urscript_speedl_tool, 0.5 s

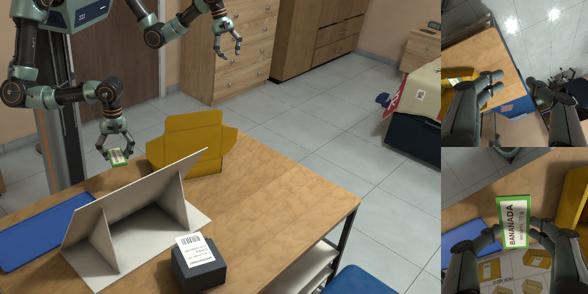R -292 837 1170, 3 100 -6, 92 0 40, 45, tips 0 -31 145, 12 31 146, -12 31 147. L 85 640 1641, 34 91 -23, 89 -24 38, 37, tips 0 28 146, 12 -26 146, -12 -26 147. Base. Camera 955, 4 56 83, 100 -7 0

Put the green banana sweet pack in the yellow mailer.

speedl(in_tool([0.036, 0.221, 0.004, 0.00, 0.00, 0.02]), a=5) # right
rq_move(195) # right
set_thumb([0.000, 0.000, 0.000]) # right
set_index([0.000, 0.000, 0.000]) # right
set_middle([0.000, 0.000, 0.000]) # right
speedl(in_tool([0.002, 0.001, 0.000, 0.00, 0.00, 0.00]), a=5) # left
rq_move(181) # left
set_thumb([0.000, 0.000, 0.000]) # left
set_index([0.000, 0.000, 0.000]) # left
set_middle([0.000, 0.000, 0.000]) # left
set_base([0.000, 0.000, 0.000])
